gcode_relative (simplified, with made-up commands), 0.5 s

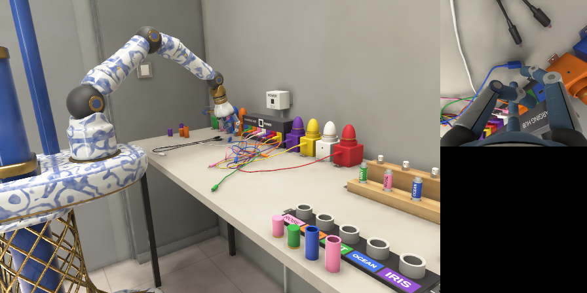R 662 151 45, 26 5 -96, 94 20 26, 31, tips 0 28 103, 18 11 147, -18 10 147. Base. Camera -63 -1060 360, 47 85 -26, 86 -50 -7

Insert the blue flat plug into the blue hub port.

G91 G1 X-4.2 Y-3.0 Z-11.3 A0.4 B-2.2 C15.3 S31.5
